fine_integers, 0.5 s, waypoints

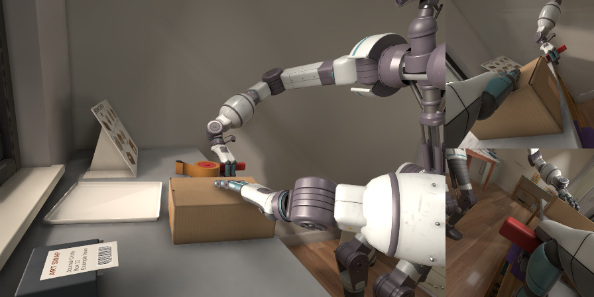R 566 -392 739, -2 15 -99, -4 99 15, 26, tips 15 -6 153, 28 38 106, 8 44 92. L 692 78 817, 15 -41 -90, -29 85 -44, 34, tips 68 -129 92, 37 -177 120, 6 -189 126. Base. Camera 972 653 1177, -32 -91 -25, -95 32 7
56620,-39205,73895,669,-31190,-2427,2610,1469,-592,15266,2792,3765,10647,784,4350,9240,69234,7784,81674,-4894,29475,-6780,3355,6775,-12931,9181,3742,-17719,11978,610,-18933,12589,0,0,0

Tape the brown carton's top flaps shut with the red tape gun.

56735,-39192,73853,672,-31180,-2416,2822,1462,-580,15268,2792,3966,9754,784,4579,8777,69284,8030,80683,-4971,29697,-6126,1869,6689,-12893,9265,3742,-17320,12377,618,-18132,13427,-14,0,1
